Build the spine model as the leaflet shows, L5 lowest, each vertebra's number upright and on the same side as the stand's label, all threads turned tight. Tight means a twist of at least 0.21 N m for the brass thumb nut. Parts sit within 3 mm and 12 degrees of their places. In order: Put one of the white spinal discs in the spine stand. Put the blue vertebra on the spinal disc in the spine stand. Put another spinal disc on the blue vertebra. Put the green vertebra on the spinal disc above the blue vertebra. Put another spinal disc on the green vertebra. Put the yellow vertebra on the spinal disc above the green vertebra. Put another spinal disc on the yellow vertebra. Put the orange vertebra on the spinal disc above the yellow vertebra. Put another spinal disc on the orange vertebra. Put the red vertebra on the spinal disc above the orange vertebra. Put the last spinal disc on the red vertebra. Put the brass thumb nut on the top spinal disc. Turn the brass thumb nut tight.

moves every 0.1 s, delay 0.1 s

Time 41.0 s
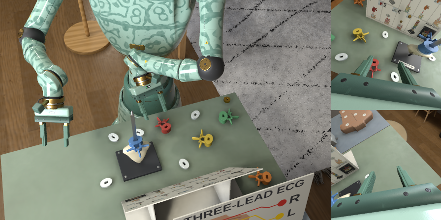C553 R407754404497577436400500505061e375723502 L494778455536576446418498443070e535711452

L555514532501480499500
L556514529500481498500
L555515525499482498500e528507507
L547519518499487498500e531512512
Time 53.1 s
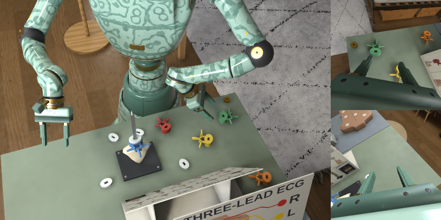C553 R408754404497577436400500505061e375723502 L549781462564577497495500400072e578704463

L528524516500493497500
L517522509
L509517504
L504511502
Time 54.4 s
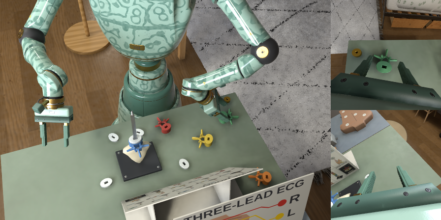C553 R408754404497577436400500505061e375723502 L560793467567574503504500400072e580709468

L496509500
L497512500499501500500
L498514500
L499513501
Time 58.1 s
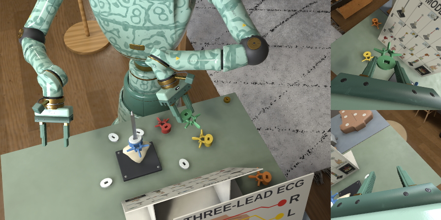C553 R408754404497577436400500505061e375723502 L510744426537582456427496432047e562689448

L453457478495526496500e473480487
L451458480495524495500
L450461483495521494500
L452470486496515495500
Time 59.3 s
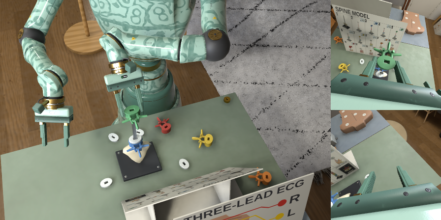C553 R408754404497577436400500505061e375723502 L472721413521574436405500470047e533678442

hold
L500500501
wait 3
L500500505
L499501509
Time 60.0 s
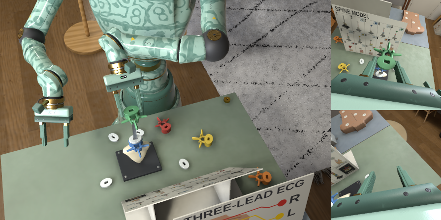C553 R408754404497577436400500505061e375723502 L472722413521574436405500469047e532678442

L499501512
L499502512
L499503510
L499503508
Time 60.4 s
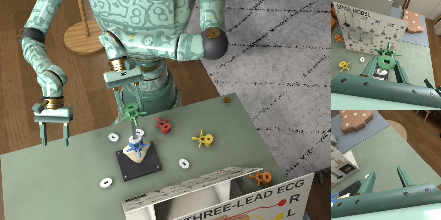C553 R408754404497577436400500505061e375723502 L471723417521574436405500469047e531677442

L500503505
L500504503
L500506501
L500507500
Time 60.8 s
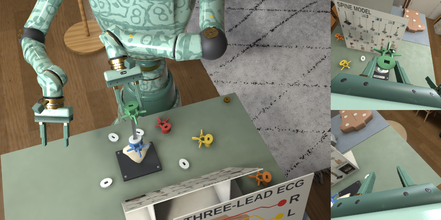C553 R408754404497577436400500505061e375723502 L471725419521574436405500469047e531677442

L500509500
L500509501
L500510501
L500511501
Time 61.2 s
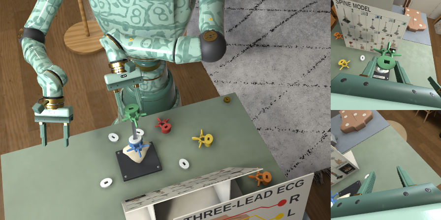C553 R408754404497577436400500505061e375723502 L471728419521574436405500469047e530681442

L500512501
L500516501
L500525501e502524505
L500535501e502530507
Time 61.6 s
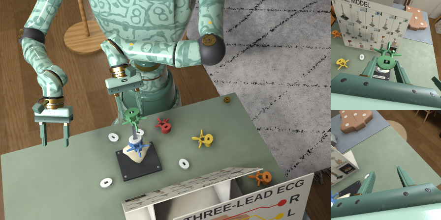C553 R408754404497577436400500505061e375723502 L471735419521574436405500469047e530687443

L500540501
L500540501
L500535501
L500530501
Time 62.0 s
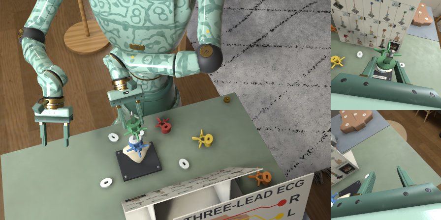C553 R408754404497577436400500505061e375723502 L471751419521574437405501469047e530698446

L500526501500501501500
L500524501
L500518501
L500512500
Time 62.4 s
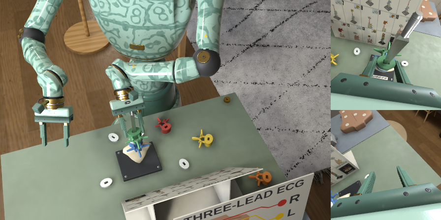C553 R408754404497577436400500505061e375723502 L471762419521574436405500469047e529703449

L500508500
L500505501
L500503501500500500500
hold
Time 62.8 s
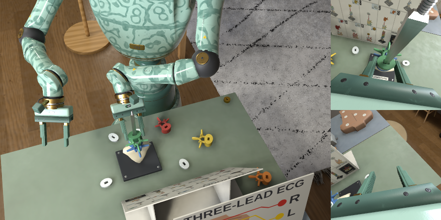C553 R408753404497577436400500505061e375723502 L471765419520574436405499469047e529704449

hold
L501503501501500500516
hold
hold
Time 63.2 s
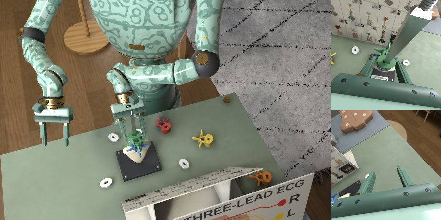C553 R408754404497577436400500505061e375723502 L471766419520574436405500469063e529704449

hold
L499497505
L497495512
L496499521500501500500
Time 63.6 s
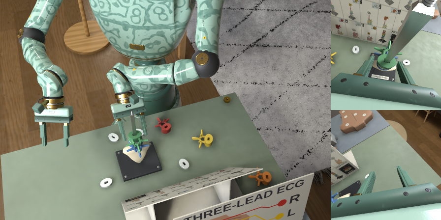C553 R408754404497577436400500505061e375723502 L471765421520574436405500469063e529704449

L497508530500503500500
L498519536500510500500
L499529537500520499500
L500536535500527499500
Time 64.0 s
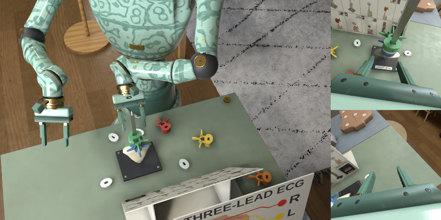C553 R407754404497577436400500505061e375723502 L470772435511574434401500484063e530709452

L500540532500531500500
L501540527500528500507
L501538522500522500500e502504502
L500532515500514500500e500507504
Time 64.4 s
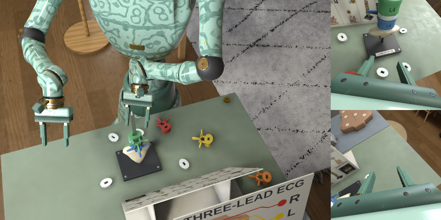C553 R408754404497577436400500505061e375723502 L470786446487574433402500519071e534712453

L499524508e503514509
L500517504e504514510
L501510502e502508506
L500505501
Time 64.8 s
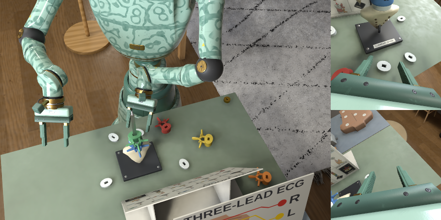C553 R408753404497577436400500505061e375723502 L470796449482574435404500528070e534717457

L500503500
hold
L500500500
hold
hold
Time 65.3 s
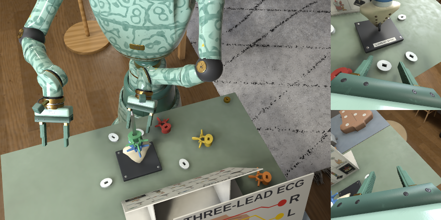C553 R408754404497577436400500505061e375723502 L470797449482574435404500528070e534718457

L500503501
L500506502500501500500
L501509502
L501510501
L501509501
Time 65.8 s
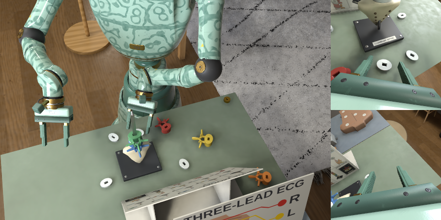C553 R408754404497577436400500505061e375723502 L470800449481574435404500528070e533719458

L500507500500500500490e502506505
L500505501
hold
hold
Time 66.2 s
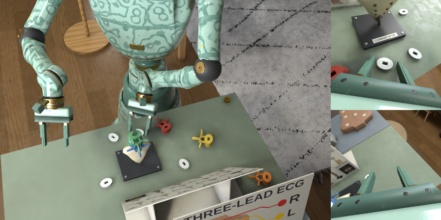C553 R408754404497577436400500505061e375723502 L470803449481574435404500528060e534721460

L500500500500500500460
L500500500500500500460
L500500500500500500490
L500500500500500500490
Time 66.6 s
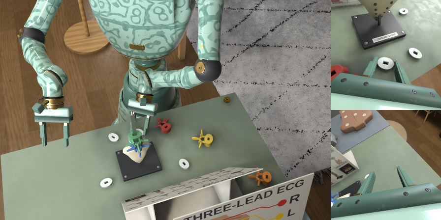C553 R408754404497577436400500505061e375723502 L470803449481574435404500528045e534721460

L500499500500500500490
L500494500
L500488500
L501484500
L500484500
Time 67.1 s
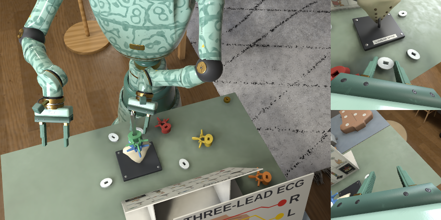C553 R408754404497577436400500505061e375723502 L470799449481574435404500528045e535719458

L500490500
L500496500
hold
hold
L500490500
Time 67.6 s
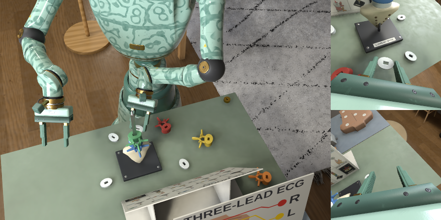C553 R408754404497577436400500505061e375723502 L470796449481574435404500528045e536719458

L500479500
L500466497500498500500
L501457494500495500500e507486490
L501448491500491500500e505486491
